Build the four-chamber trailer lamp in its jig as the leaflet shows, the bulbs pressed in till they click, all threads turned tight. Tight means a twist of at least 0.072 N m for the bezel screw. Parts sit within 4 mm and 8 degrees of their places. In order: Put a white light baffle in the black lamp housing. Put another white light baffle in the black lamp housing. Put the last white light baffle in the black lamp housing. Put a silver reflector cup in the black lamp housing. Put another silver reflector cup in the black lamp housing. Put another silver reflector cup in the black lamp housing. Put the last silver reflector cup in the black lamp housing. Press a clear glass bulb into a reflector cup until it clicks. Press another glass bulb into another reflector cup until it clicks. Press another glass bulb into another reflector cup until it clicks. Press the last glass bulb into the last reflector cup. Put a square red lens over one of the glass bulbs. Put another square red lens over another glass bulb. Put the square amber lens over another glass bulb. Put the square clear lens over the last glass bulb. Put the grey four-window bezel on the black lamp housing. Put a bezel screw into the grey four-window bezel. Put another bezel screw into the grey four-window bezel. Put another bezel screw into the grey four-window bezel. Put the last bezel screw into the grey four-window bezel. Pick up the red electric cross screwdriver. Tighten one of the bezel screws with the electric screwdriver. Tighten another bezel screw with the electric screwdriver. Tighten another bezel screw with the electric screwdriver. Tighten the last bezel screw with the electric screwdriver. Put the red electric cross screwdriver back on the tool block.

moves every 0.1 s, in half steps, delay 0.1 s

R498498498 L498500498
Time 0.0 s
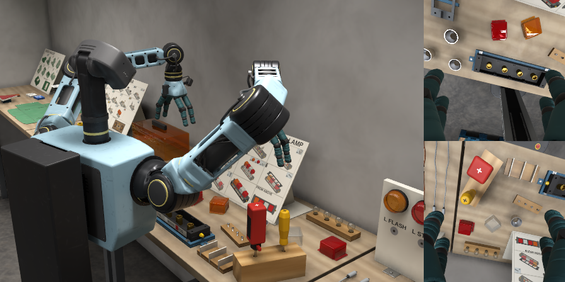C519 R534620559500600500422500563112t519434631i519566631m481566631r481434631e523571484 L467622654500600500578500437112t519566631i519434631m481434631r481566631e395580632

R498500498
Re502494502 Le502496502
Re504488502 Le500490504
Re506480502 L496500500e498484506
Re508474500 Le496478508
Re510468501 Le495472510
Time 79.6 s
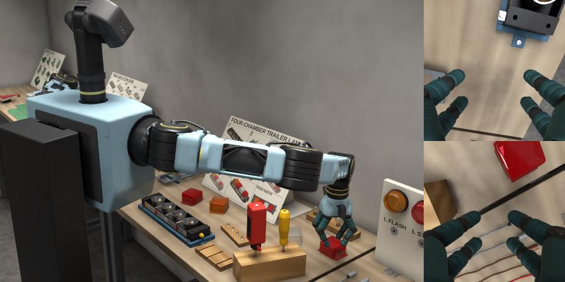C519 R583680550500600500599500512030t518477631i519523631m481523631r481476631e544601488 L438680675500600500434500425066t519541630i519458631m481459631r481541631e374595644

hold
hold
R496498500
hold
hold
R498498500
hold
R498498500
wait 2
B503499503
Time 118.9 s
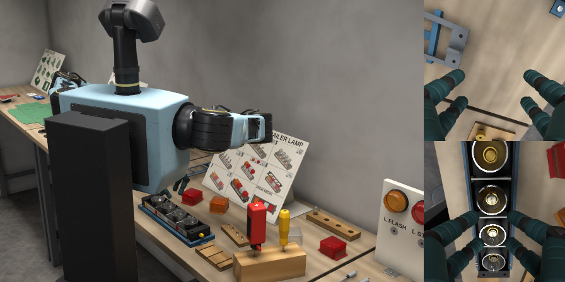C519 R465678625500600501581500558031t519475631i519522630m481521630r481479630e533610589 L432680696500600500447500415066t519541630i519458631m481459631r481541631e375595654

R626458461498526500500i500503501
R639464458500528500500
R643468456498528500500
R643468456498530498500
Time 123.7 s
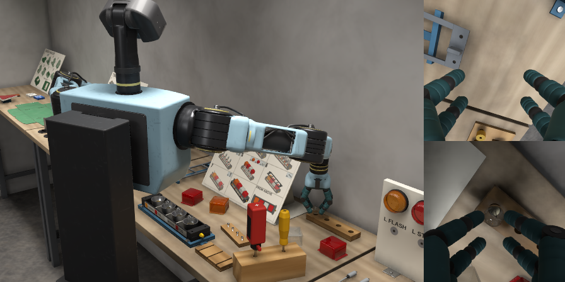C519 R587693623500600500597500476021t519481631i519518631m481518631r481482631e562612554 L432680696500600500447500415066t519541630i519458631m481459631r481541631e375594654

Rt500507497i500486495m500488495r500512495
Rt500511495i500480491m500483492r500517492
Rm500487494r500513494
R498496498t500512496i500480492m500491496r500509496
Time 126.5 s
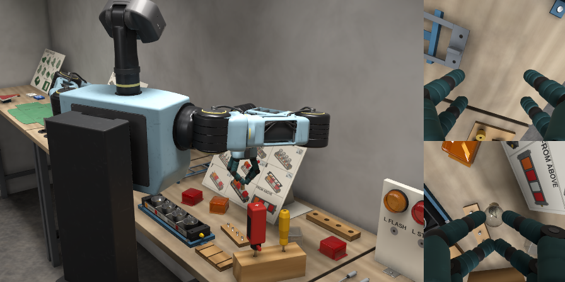C519 R522666620501600500598499518017t519483630i519516630m481506627r481494627e563602557 L432680696500600500447500415066t519541630i519458631m481459631r481541631e375595654

R350528540502472502500
R352528540502472502500
R352528540500472502500
R352526540500472502500
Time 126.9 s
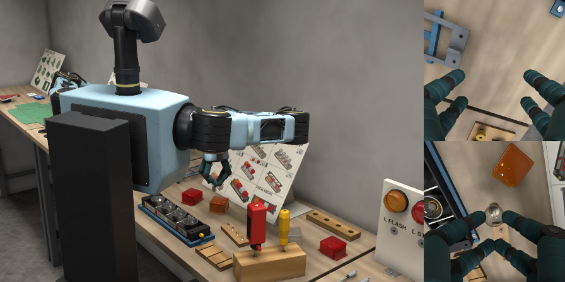C519 R502669626501600500595499531017t519483630i519516630m481506627r481494627e553605573 L432680696500600500447500415066t519541630i519458631m481459631r481541631e375595654

R352526540502472502500
R352526538502472502500
R354528538502472500500
R360528536502474500500
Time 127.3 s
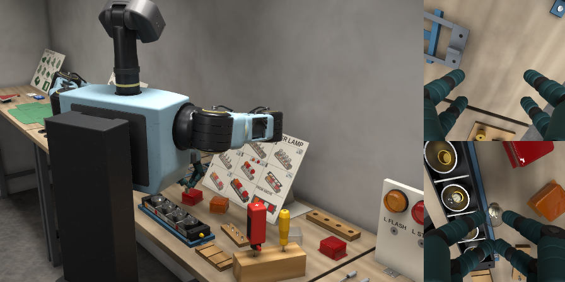C519 R479674632500600499589500545017t519483630i519516630m481506627r481494627e536609587 L432680696500600500447500415066t519541630i519458631m481459631r481541631e375595654

R384532532502478500500
R413534523502484502500
R447526513504490502500
R476516505
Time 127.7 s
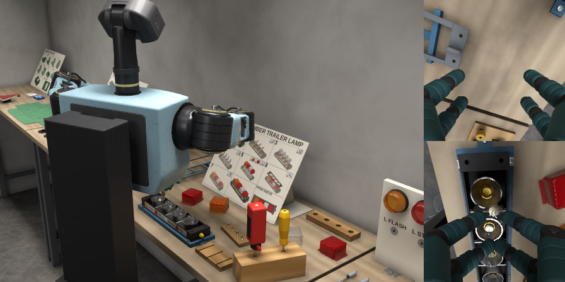C519 R457679638501600499582500557017t519483630i519516630m481506627r481494627e518612595 L432680696500600500447500415066t519541630i519458631m481459631r481541631e375595654

hold
hold
hold
R500500498
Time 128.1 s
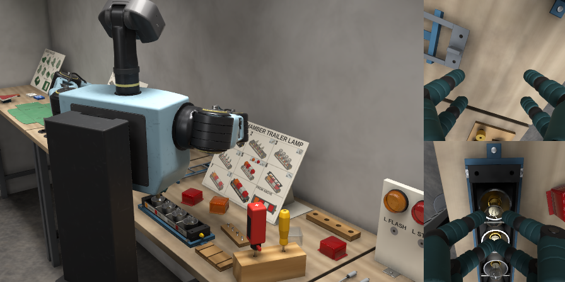C519 R453681639500600500581500559017t519483630i519516630m481506627r481494627e515613595 L432680696500600500447500415066t519541630i519458631m481459631r481541631e375595654

R500502498t500515494i500476489m500487493r500513493
R502510498t500526486i500461475m500473481r500527481
R502518498t500533479i500453462m500464469r500535469
R502524498t500533479i500453461m500465468r500535468
R502528498i500453460m500465468
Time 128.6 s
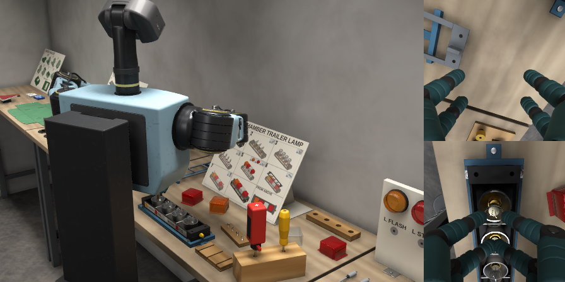C519 R453683640500600500581500559015t519484629i519516630m481505627r481495627e515613595 L432680696500600500447500415066t519541630i519458631m481459631r481541631e375595654

R500528498
R500524496
R500520496
R500516496
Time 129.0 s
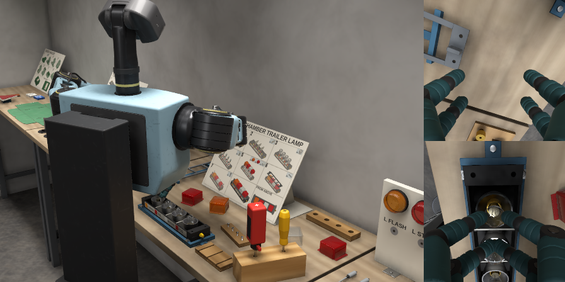C519 R454687640500600500581500559015t519485629i519516630m481504627r481495627e514615595 L432680696500600500447500415066t519541630i519458631m481459631r481541631e375595654

R500514498
R500514498
R500518498
R500522498
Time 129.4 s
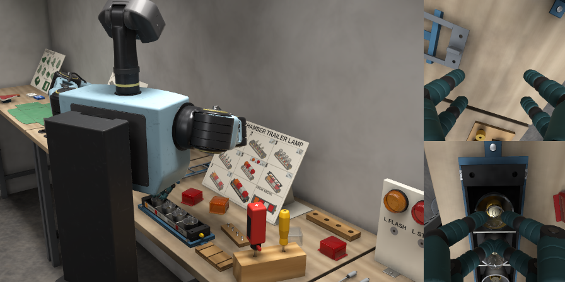C519 R454689639500600501581499559015t519485629i519516630m481504627r481495627e513616595 L432679695500600500447500415066t519541630i519458631m481459631r481541631e375595654

R500526498
R502528498
R500528498
R500524498
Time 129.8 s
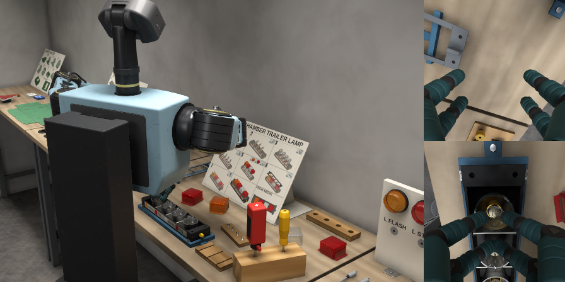C519 R454689639500600502581499559015t519485629i519516630m481504627r481495627e513616594 L432679695500600500447500415066t519541630i519458631m481459631r481541631e375595654

R500512498
R500500498
R500498498
hold
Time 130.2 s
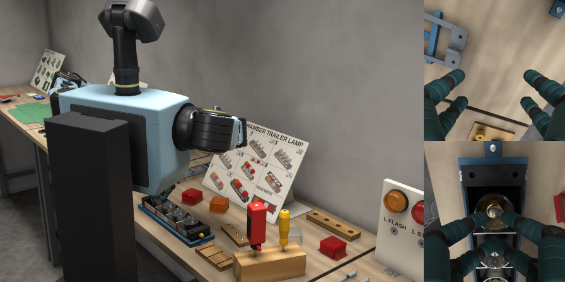C519 R454689639499600502581499559015t519485628i519516630m481504627r481495627e514616594 L432680695500600500447500415066t519541630i519458631m481459631r481541631e375595654

R500500498
hold
hold
hold
R500498498
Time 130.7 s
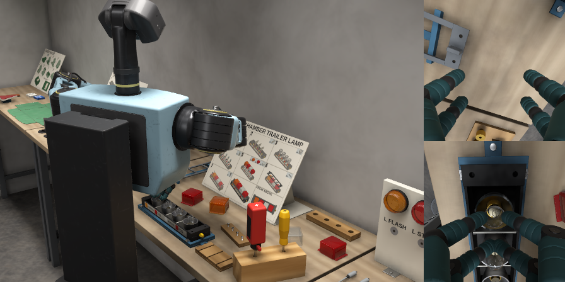C519 R454689639500600501581499559015t519485628i519516630m481504627r481495627e513616595 L432680696500600500447500415066t519541630i519458631m481459631r481541631e375595654

R500496498
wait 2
Rt500526487i500461474m500471478r500529478
R500498498t500509497i500485494m500489494r500511494
Rt500499500i500501500m500501500r500499500
Rt500497500i500503500m500503500r500497500
Rt500496500i500504500m500504500r500496500
Rt500493501i500506500m500512502r500488502
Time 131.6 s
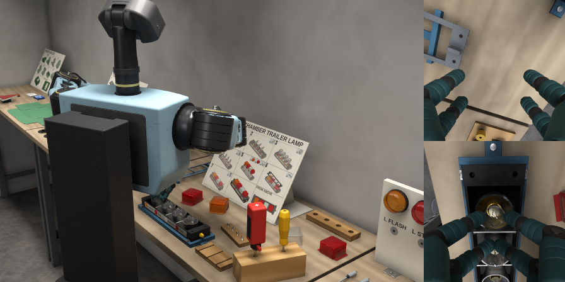C519 R454689639500600500581500559019t519483629i519518630m481506627r481493627e513616595 L432680696500600500447500415066t519541630i519458631m481459631r481541631e375595654

Rt500493501i500505500m500513503r500487503
R502496496t500497501i500503501m500512503r500488503
R502474496t500500501m500508502
R504452496t500494501i500506501m500511501r500489501
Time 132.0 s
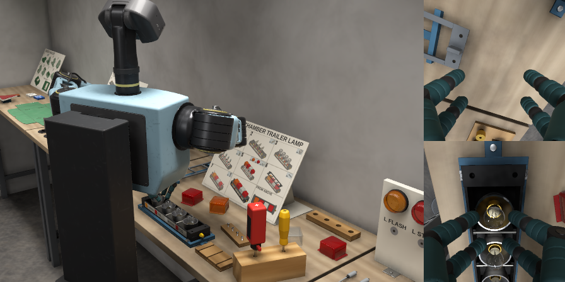C519 R454689640500600500581500559032t519475630i519524630m481519630r481481630e513616595 L432680696500600500447500415066t519541630i519458631m481459631r481541631e375595654

R517444489500506500500t500483500i500517500m500520500r500480500
R537450480498512500500t500484500m500518500r500482500
R570472462498524500500
R601490447500532500500
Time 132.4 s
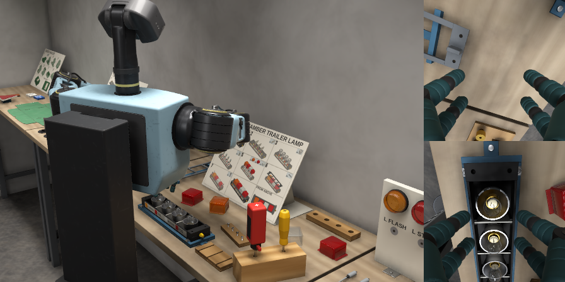C519 R455682639500600500582500557058t519462631i519536631m481536631r481464631e517613595 L432680696500600500447500415066t519541630i519458631m481459631r481541631e375595654

R624502437500540500500
R634504431500544500500
R638502427498546500500
R638502427498546500500
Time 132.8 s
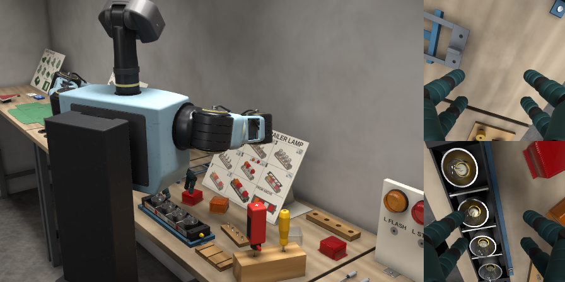C519 R472681631500600501591500541066t519459631i519541631m481541631r481459631e534611588 L432680696500600500447500415066t519541630i519458631m481459631r481541631e375595654

R638504427498546500500
R638504427498546500500
R638504427498546500500
R638504427498546498500
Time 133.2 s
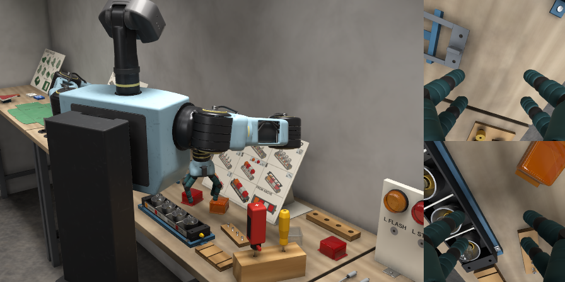C519 R493681621499600501598501518066t519459631i519541631m481541631r481459631e552610573 L432680696500600500447500415066t519541630i519458631m481459631r481541631e375595654

R638506427498548498500
R638506427498546498500
R638506427498546500500
R638504427498546500500
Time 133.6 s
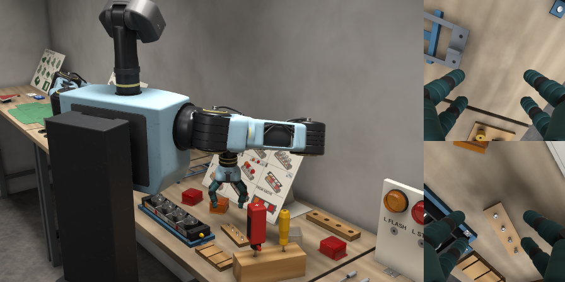C519 R514682610500600501600500493066t519459631i519541631m481541631r481459631e563608554 L432680696500600500447500415066t519541630i519458631m481459631r481541631e375595654

R638504427498546500500
R636504427498546498500
R636504427498546498500
R636504429500546498500
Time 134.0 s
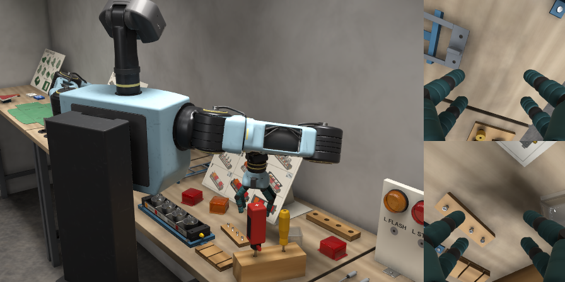C519 R536682600499600500595501469066t519459631i519541631m481541631r481459631e568605534 L432680695500600500447500415066t519541630i519458631m481459631r481541631e375595654

R638502429500546498500
R638502429500546498500
R636502429500546498500
R634504429500546498500
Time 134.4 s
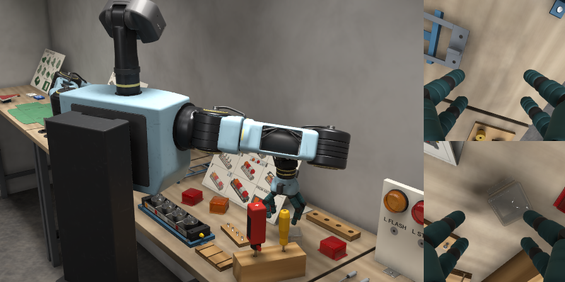C519 R557683590499600500585501447066t519459631i519541631m481541631r481459631e567602518 L432680695500600500447500415066t519541630i519458631m481459631r481541631e375595654

R634504431500546498500
R630502433498544498500
R613502442498538500500
R593502451498530500500
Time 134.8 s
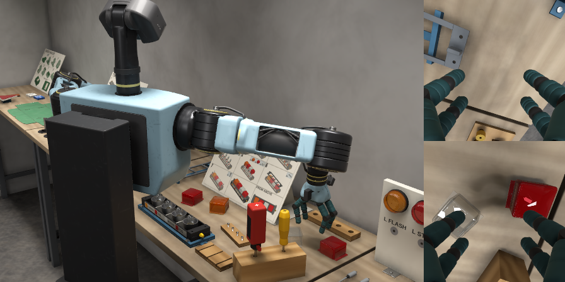C519 R576684581500600500571501430066t519459631i519541631m481541631r481459631e565600510 L432680695500600500447500415066t519541630i519458631m481459631r481541631e375595654

R560500467500520498500
hold
hold
hold
